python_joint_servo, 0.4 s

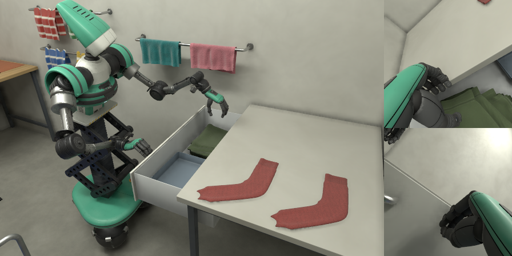R joints 53 42 -111 114 -62 -100 114, 423 -109 124, 83 -6 -55, 55 -5 83, 0, tips 14 41 124, 22 51 125, 4 49 125, -13 51 122, -27 53 109. L joints 56 12 -20 82 13 -82 17, 688 169 258, 6 1 -100, -100 1 -6, 50, tips 15 -14 124, 21 -79 125, 4 -79 125, -12 -80 122, -27 -82 110. Torso joints 182. Base. Camera 1115 -1149 976, -35 79 -50, 92 38 -4
right.servo_j([0.917, 0.728, -1.945, 1.994, -1.075, -1.749, 1.998])
right.gripper.move(0.000)
right.move_thumb(0.014, 0.041, 0.124)
right.move_index(0.022, 0.051, 0.125)
right.move_middle(0.004, 0.049, 0.125)
right.move_ring(-0.013, 0.051, 0.122)
right.move_little(-0.027, 0.053, 0.109)
left.servo_j([0.983, 0.211, -0.341, 1.426, 0.227, -1.433, 0.289])
left.gripper.move(0.050)
left.move_thumb(0.015, -0.014, 0.124)
left.move_index(0.021, -0.079, 0.125)
left.move_middle(0.004, -0.079, 0.125)
left.move_ring(-0.012, -0.080, 0.122)
left.move_little(-0.027, -0.082, 0.110)
torso.move(0.182)
base.move(0.000, 0.000, 0.000)

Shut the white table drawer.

right.servo_j([0.928, 0.731, -1.929, 1.977, -1.057, -1.722, 2.009])
right.move_thumb(0.016, 0.044, 0.123)
right.move_index(0.022, 0.049, 0.125)
right.move_middle(0.004, 0.049, 0.124)
right.move_ring(-0.013, 0.052, 0.122)
